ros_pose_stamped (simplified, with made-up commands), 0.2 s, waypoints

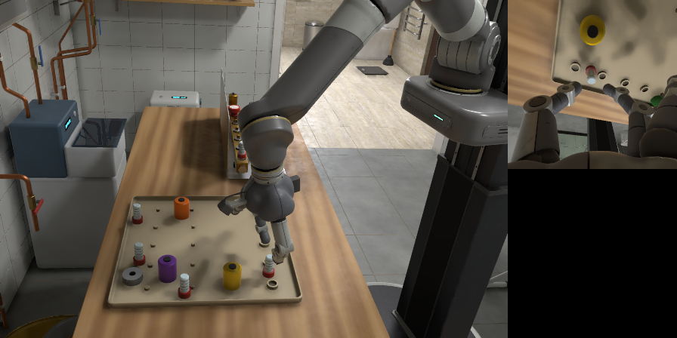R 600 213 83, -15 -8 -99, 13 -99 6, 38, tips 0 -32 176, 30 125 157, 0 30 178, -30 125 157. Base. Camera 891 944 677, -28 -84 -47, -96 28 6
pose: {position: {x: 0.6004, y: 0.2133, z: 0.0835}, orientation: {x: 0.995, y: 0.063, z: -0.076, w: 0.035}}
gripper: {position: 0.0381}
thumb: {thumb_x: 0.0000, thumb_y: -0.0316, thumb_z: 0.1760}
index: {index_x: 0.0303, index_y: 0.1245, index_z: 0.1569}
middle: {middle_x: 0.0000, middle_y: 0.0298, middle_z: 0.1777}
ring: {ring_x: -0.0303, ring_y: 0.1246, ring_z: 0.1569}
base: {forward: 0.0000, left: 0.0000, turn_left: 0.000}

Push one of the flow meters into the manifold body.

pose: {position: {x: 0.6007, y: 0.2127, z: 0.0829}, orientation: {x: 0.994, y: 0.063, z: -0.077, w: 0.036}}
gripper: {position: 0.0385}
thumb: {thumb_x: 0.0000, thumb_y: -0.0320, thumb_z: 0.1761}
index: {index_x: 0.0303, index_y: 0.1247, index_z: 0.1567}
middle: {middle_x: 0.0000, middle_y: 0.0303, middle_z: 0.1778}
ring: {ring_x: -0.0303, ring_y: 0.1247, ring_z: 0.1568}
